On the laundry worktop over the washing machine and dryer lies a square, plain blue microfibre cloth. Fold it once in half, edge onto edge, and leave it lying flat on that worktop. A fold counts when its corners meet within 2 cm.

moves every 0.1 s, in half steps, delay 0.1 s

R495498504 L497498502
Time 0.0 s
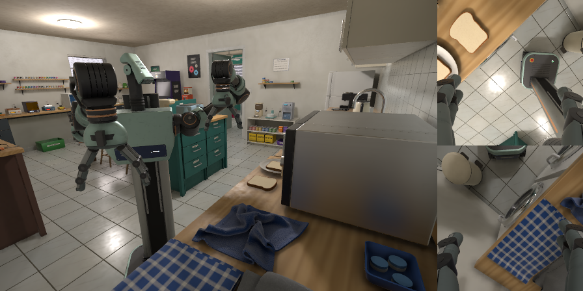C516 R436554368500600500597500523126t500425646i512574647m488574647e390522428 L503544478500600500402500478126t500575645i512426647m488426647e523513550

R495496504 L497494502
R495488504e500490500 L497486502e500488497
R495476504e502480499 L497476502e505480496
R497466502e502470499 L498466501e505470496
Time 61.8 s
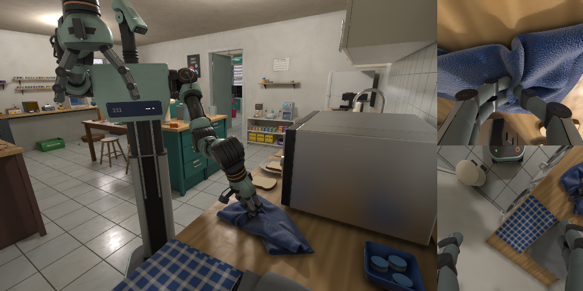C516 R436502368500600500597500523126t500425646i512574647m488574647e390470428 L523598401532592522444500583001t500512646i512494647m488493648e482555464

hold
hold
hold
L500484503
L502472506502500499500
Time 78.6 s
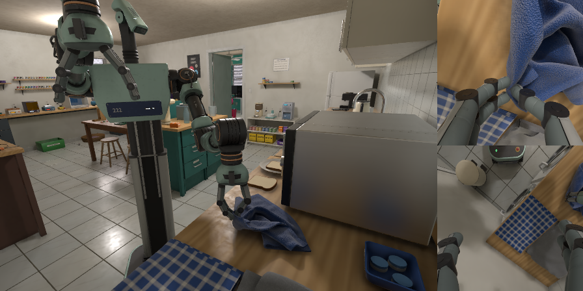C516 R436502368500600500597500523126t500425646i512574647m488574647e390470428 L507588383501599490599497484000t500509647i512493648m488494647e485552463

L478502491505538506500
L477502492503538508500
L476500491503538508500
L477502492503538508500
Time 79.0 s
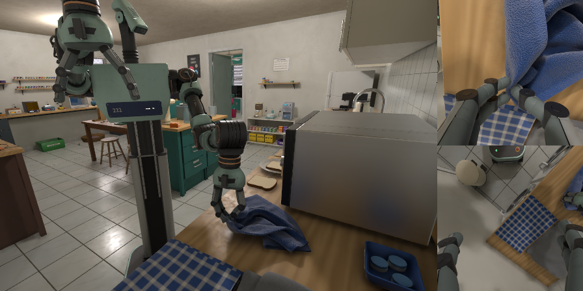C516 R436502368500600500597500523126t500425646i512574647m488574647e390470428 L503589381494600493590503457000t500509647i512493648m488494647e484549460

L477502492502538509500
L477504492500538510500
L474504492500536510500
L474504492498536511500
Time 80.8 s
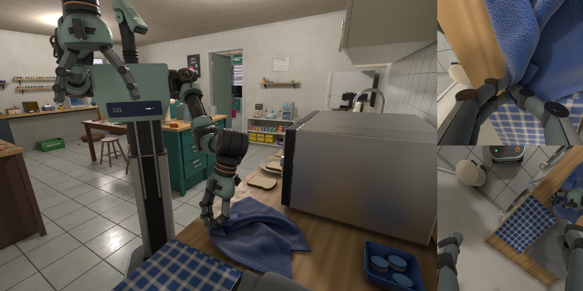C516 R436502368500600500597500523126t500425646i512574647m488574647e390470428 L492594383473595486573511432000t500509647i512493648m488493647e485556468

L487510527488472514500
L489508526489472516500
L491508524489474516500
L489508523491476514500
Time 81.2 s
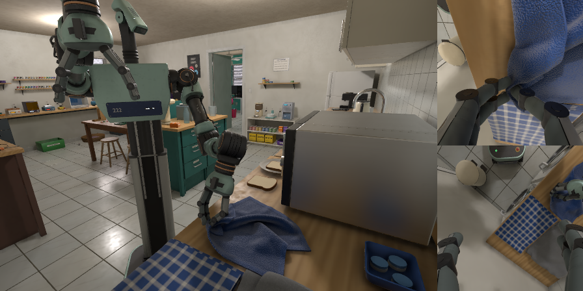C516 R436502368500600500597500523126t500425646i512574647m488574647e390470428 L490596387468591474583513446000t500509647i512494648m488493647e487562477

L493504515t500496497i500501498m500501498
Lt500511499i500486499m500487499
L497496500500500500500t500520499i500479499m500482499
L497498500t500523500i500479500m500478500
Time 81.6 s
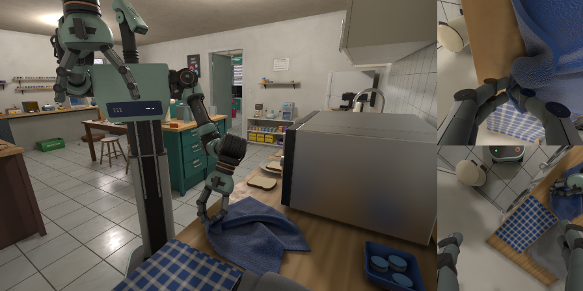C516 R436502368500600500597500523126t500425646i512574647m488574647e390470428 L489597390466588466587517455009t500514646i512488647m488487646e488565484

Lt500514500i500485500
Lm500492500
hold
hold
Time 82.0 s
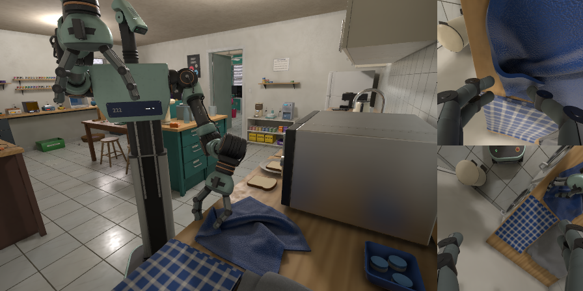C516 R436503368500600500597500523126t500425646i512574647m488574647e390470428 L489597390466588467587517455045t500532646i512470647m488470647e488565484

hold
L498496501
hold
L497494502
L497492502
L497490502
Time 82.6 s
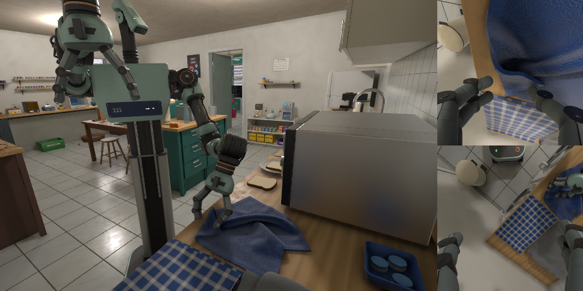C516 R436502368500600500597500523126t500425646i512574647m488574647e390470428 L489597390466588467587517455046t500532646i512469647m488469646e489565484

L500480500502498496500
L502470499504498492500
L502460499507498490500
L502456499509498488500
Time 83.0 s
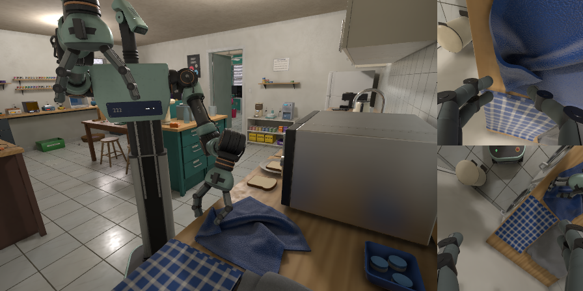C516 R436502368500600500597500523126t500425646i512574647m488574647e390470428 L490593390468589467588515456046t500532646i512469647m488469646e488564483

L500458497509498488500
L502466499507498490500
L500480500
L498492501
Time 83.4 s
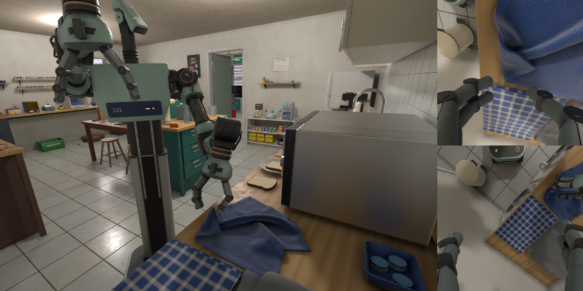C516 R436503368500600500597500523126t500425646i512574647m488574647e390470428 L491585389477593473590510458046t500532646i512469647m488469646e486562476

hold
hold
L496500515500492503500t500504500i500496500m500496500
L494502529498486507500t500512500i500488500m500487500
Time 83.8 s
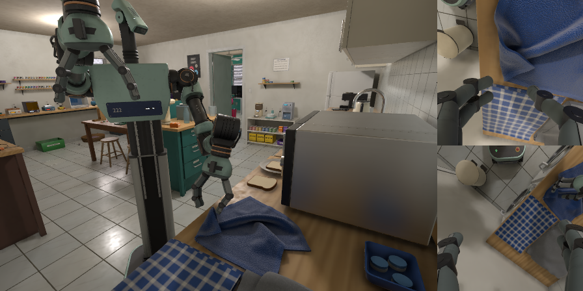C516 R436502368500600500597500523126t500425646i512574647m488574647e390470428 L491585389477593473590510458046t500532646i512469647m488469646e487562477

L494506539497482510500t500514500i500486500m500486500
L495506541497480512500
L495510541497480512500
L495514536497482512500
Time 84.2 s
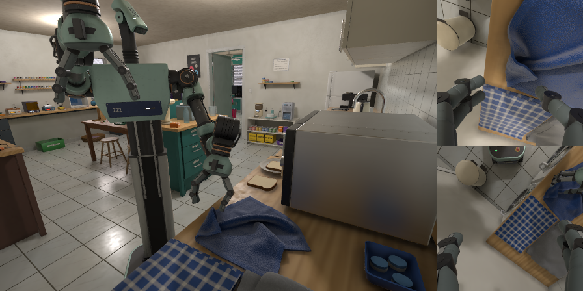C516 R436502368500600500597500523126t500425646i512574647m488574647e390470428 L490586397474591467594517471073t500545646i512456647m488456647e491566489

L492522526497484512500
L490530517497486510500
L487534510498492507500
L484532505498494504500
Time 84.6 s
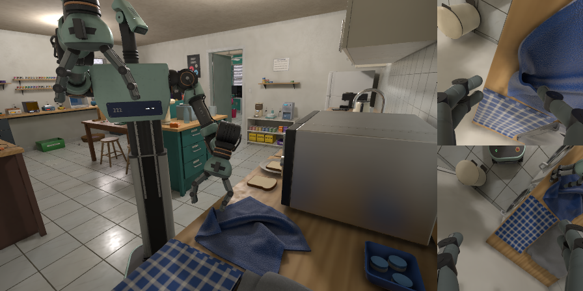C516 R436502368500600500597500523126t500425646i512574647m488574647e390470428 L489592402471588463595524481074t500546646i512455647m488455646e492568498

L475522496
L466510491
L463502487
L462500486
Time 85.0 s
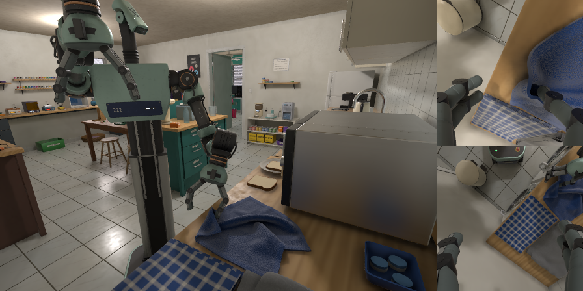C516 R436502368500600500597500523126t500425646i512574647m488574647e390470428 L484596401470587461595525483074t500546646i512455647m488455646e487570498

L463498483500500500500
L463496480
L466496481
L464496482
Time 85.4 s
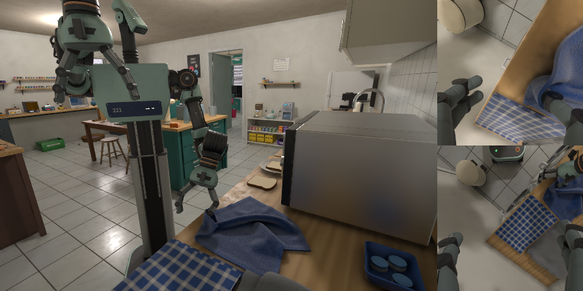C516 R436503368500600500597500523126t500425646i512574647m488574647e390470428 L476596396470587461595525483074t500546646i512455647m488455646e476572492

L462496486
L460496487
L462496489
L461494491
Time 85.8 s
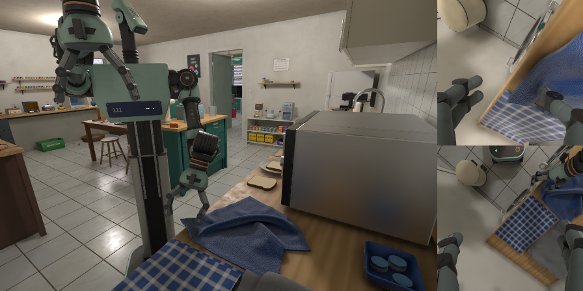C516 R436503368500600500597500523126t500425646i512574647m488574647e390470428 L468596393470587461595525483075t500546646i512455647m488455646e467572488

L461494494
L464488495
L475478493499500496500
L490466493500498493500
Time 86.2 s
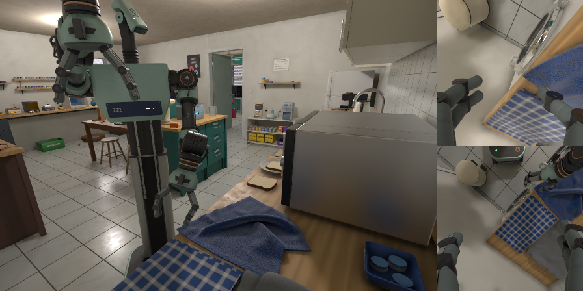C516 R436502368500600500597500523126t500425646i512574647m488574647e390470428 L461594391471587461595525483075t500546646i512455647m488455646e459571486

L497464492500498493500
L499470496
L499482498500500497500
hold
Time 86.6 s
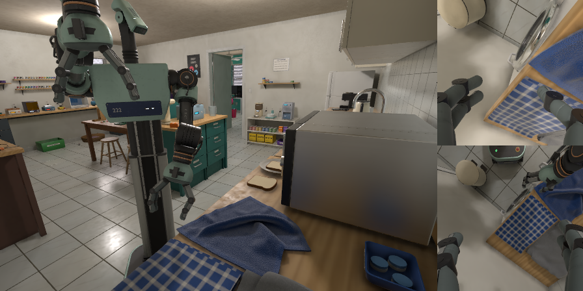C516 R436503368500600500597500523126t500425646i512574647m488574647e390470428 L460588390475588461596521484075t500546646i512455647m488455646e457570482

hold
hold
L512496499498494501500t500492500i500508500m500509500
L526492495498486504500t500488500i500512500m500512500
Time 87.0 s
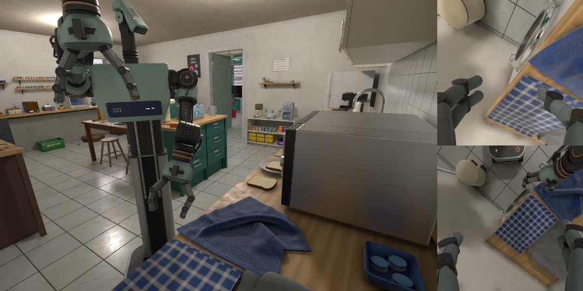C516 R436502368500600500597500523126t500425646i512574647m488574647e390470428 L460588389475589461597520484074t500546646i512455647m488455646e458570482

L546488491498478504500t500489500i500512500m500512500
L560486488499472506500t500498500i500502500m500502500
L571482485499466508500t500494499i500504499m500505499
L573482484497464510500t500499500i500501500m500501500
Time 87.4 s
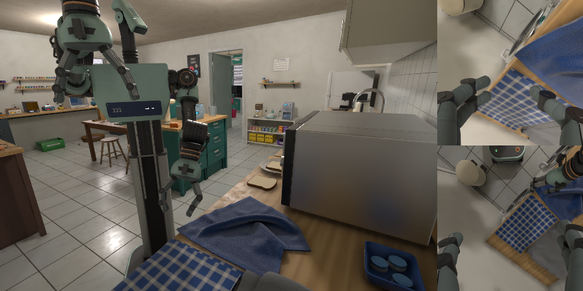C516 R436502368500600500597500523126t500425646i512574647m488574647e390470428 L469586387478588457597523498053t500536646i512465647m488466647e466570482

L574482483498464507500t500495500i500504500m500504500
L574482483498464507500t500499500m500502500
L574482483498464507500t500497500
L574484483499464508500t500499500
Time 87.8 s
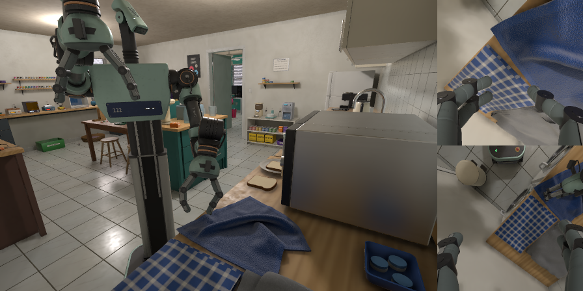C516 R436502368500600500597500523126t500425646i512574647m488574647e390470428 L485582383485586451593529523047t500532646i512468647m488469646e479567482

L574484483499464508500t500501500
L574486483496462508500t500501500
L573488484496462508500
L573490484498464507500
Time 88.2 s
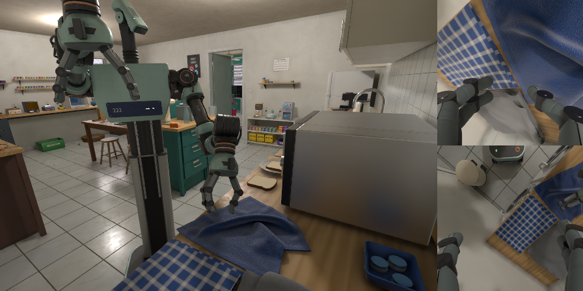C516 R436503368500600500597500523126t500425646i512574647m488574647e390470428 L504580378495584446579536549046t500532646i512469647m488469646e491562480

L571492482498464507500
L573494481498464507500
L571494482499464508500
L571496485499464508500
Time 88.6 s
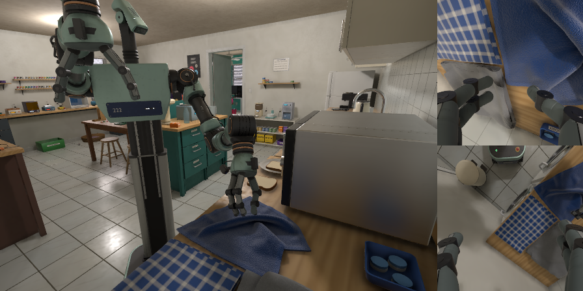C516 R436502368500600500597500523126t500425646i512574647m488574647e390470428 L521579373504584445561541568046t500532646i512469647m488469646e497556476

L570498483498464507500
L574498483498464507500
L571498482498464507500
L570498483498464507500
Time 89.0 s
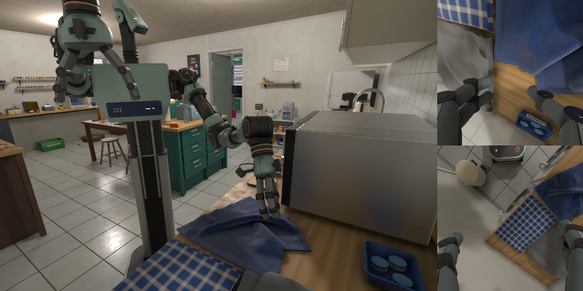C516 R436502368500600500597500523126t500425646i512574647m488574647e390470428 L537579369513584447538545581046t500532646i512469647m488469646e501549471

L567498483498466507500
L564498485499468506500
L549498489498476504500
L534496492500482503500
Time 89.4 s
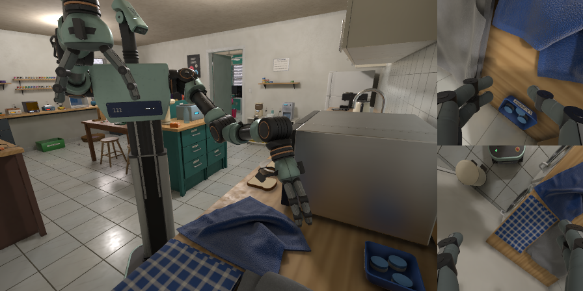C516 R436502368500600500597500523126t500425646i512574647m488574647e390470428 L552579365521584450515548587046t500532646i512469647m488469646e503540464

L514496499
hold
hold
hold
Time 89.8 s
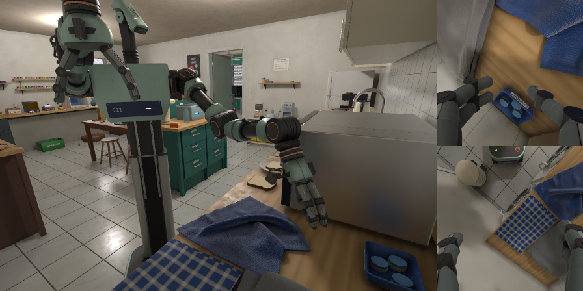C516 R436502368500600500597500523126t500425646i512574647m488574647e390470428 L555579364523584452510548587046t500532646i512469647m488469646e503538462

hold
R493504508 L497502502
R493518508e499520498 L497514502e499514496
R492536506e499538498 L497532502e499532496
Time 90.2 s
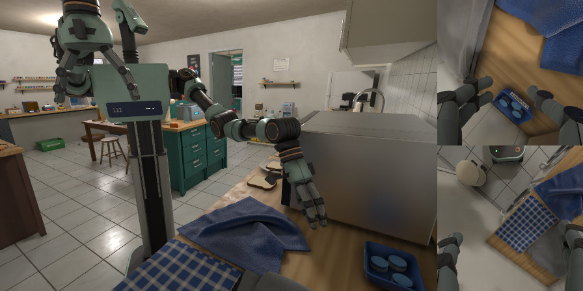C516 R436504368500600500597500523126t500425646i512574647m488574647e390471428 L555581364523584451510548587046t500532646i512469647m488469646e503540462

R494546505e499548498 L497542502e499542496
R494548505e500548497 L498544501e499540496
R493546508e500548497 L497542502e499540496
R493534508e499542498 L497532502e499536496
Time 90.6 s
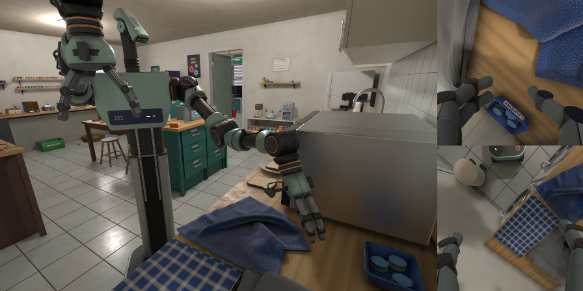C516 R436515367500600500597500523126t500425646i512574647m488574647e390481428 L555591364523584452510547587046t500532646i512469647m488469646e503550462

R493514508 L497510502e499516496
hold
hold
hold
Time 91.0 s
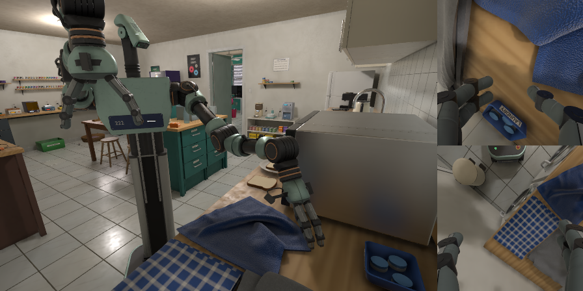C516 R436516368500600500597500523126t500425646i512574647m488574647e390483428 L555593364523584451510548587046t500532646i512469647m488469646e503552462

hold
L495508506
L488514511
L488520514
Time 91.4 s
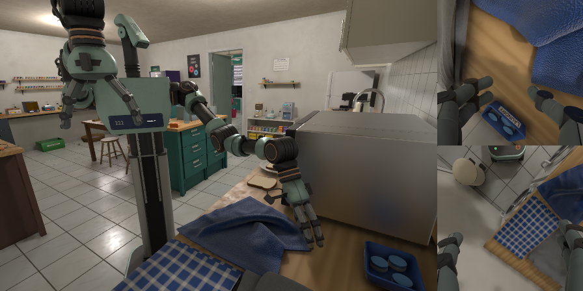C516 R436516368500600500597500523126t500425646i512574647m488574647e390484428 L554595365523584452510548587046t500532646i512469647m488469646e503554463

L488520514
L492516509
L496512505499498498500
L509506508500490497500
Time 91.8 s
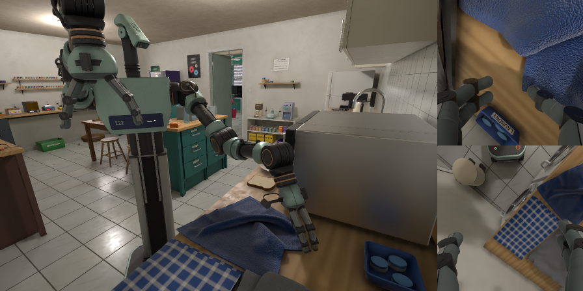C516 R436516368500600500597500523126t500425646i512574647m488574647e390484428 L553599366524584451510548587046t500532645i512469647m488469646e502557465

L522502516502480493500
L532500523504472489500
L535500527505468486500
L534500529503468488500
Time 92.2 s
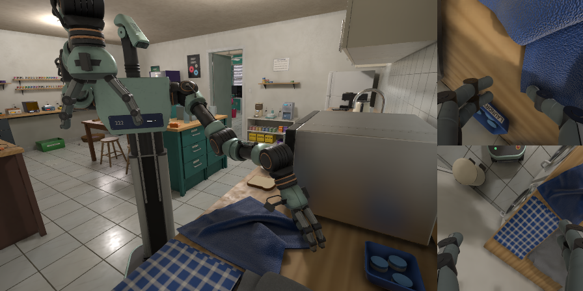C516 R436516368500600500597500523126t500425646i512574647m488574647e390484428 L559599370535584458498546589045t500531645i512469647m488469646e502557465

L534500532503468488500
L534500532503466488500t500502500
L532500533503466488500
L529498536505466486500t500503501
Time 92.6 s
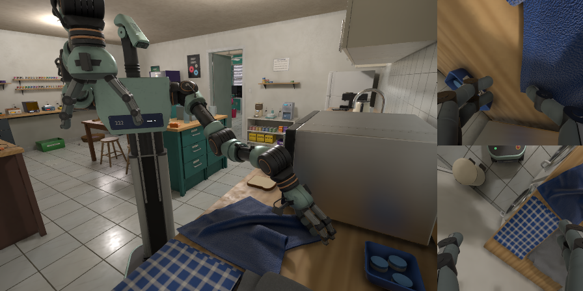C516 R436516368500600500597500523126t500425646i512574647m488574647e390484428 L568600377553580472478544587045t500531645i512469647m488469646e501557464

L527498537506466488500t500503501
L527498537506466488500
L526500538506468488500t500503501
L518500534504474489500
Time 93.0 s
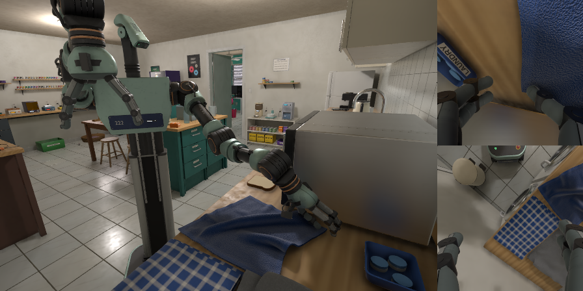C516 R436516368500600500597500523126t500425646i512574647m488574647e390484428 L574600384563576488463543582045t500531645i512469647m488469646e500555462

L512498526504480492500
L506500518504488495500t500503500
hold
hold
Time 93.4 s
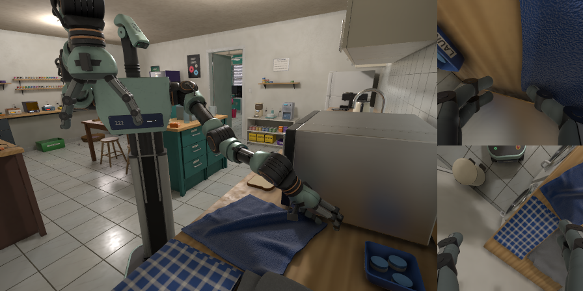C516 R436516368500600500597500523126t500425646i512574647m488574647e390484428 L577600388568573499455543578046t500532645i512469647m488469646e499553460

hold
L496482501
L491464502498500501500
L472450503493498508500
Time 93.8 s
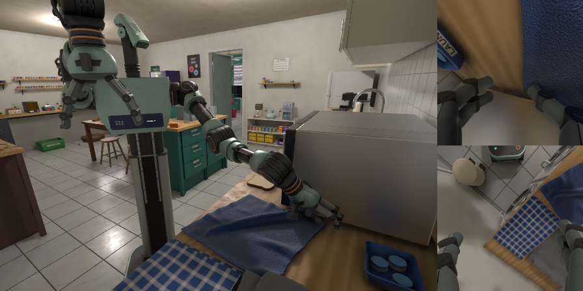C516 R436516368500600500597500523126t500425646i512574647m488574647e390484428 L577597388568574499455543578048t500534646i512469647m488469646e500553460

L446448508491498514500t500499500
L419456515485496521500t500498500
L403470520482494526500
L398480523481494529500
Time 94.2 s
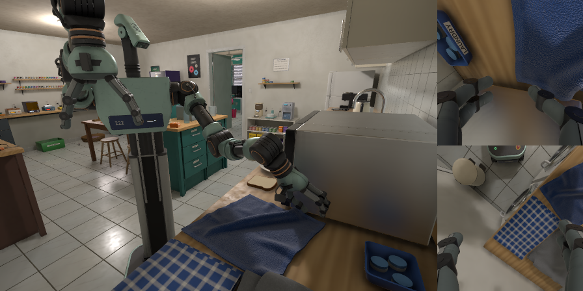C516 R436516368500600500597500523126t500425646i512574647m488574647e390484428 L564589390559581494448544573047t500533646i512469647m488469646e499559464

L399484528483494530500
L409488538483492530500
L419494552481492529500
L436502572486490525500
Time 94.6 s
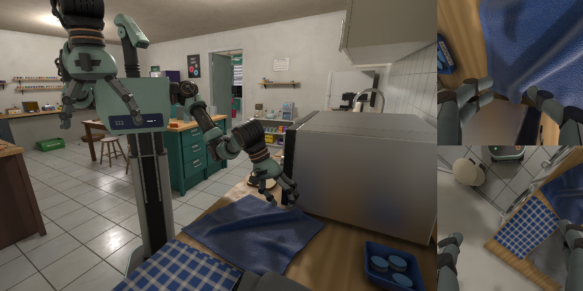C516 R436516368500600500597500523126t500425646i512574647m488574647e390484428 L542586398539590483434540564046t500532646i512469647m488469646e500569477

L447508589489486523500
L464514599491486519500
L476518605492486516500
L483522597493488515500
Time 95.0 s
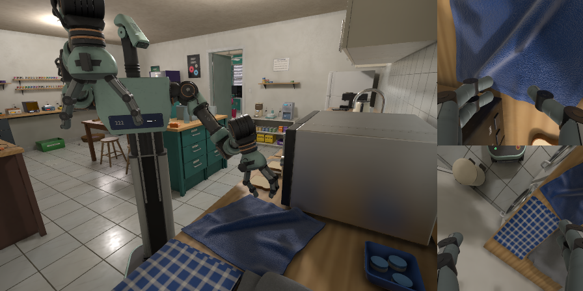C516 R436516368500600500597500523126t500425646i512574647m488574647e390484428 L534589416530593480425536555046t500532646i512469647m488469646e507572494

L486524582495490514500
L490534557497494510500
L494540532
L497536512
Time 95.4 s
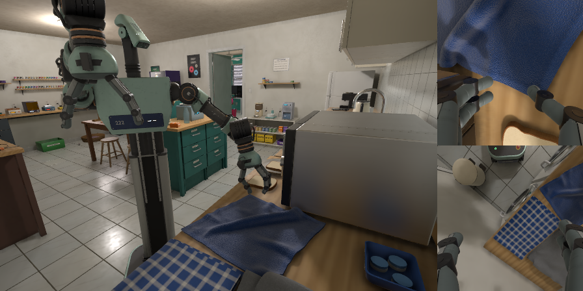C516 R436516368500600500597500523126t500425646i512574647m488574647e390484428 L532597431524595479419531550046t500532646i512469647m488469646e522561520

L498526507
L490512513503502500500
L479502523
L470498530504504499500
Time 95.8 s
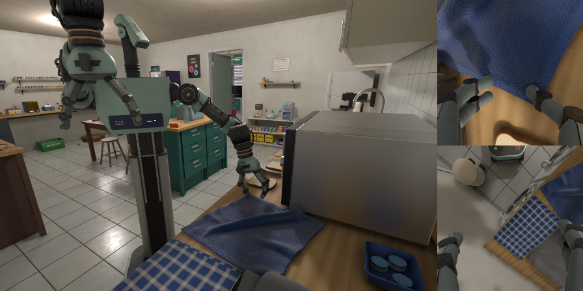C516 R436517368500600500597500523126t500425646i512574647m488574647e390484428 L530601434523595480419530551044t500530645i512469647m488469646e522561523

L466498535506506498500
L470498530506504498500t500503500
L477498522504502499500
L487500512502502499500
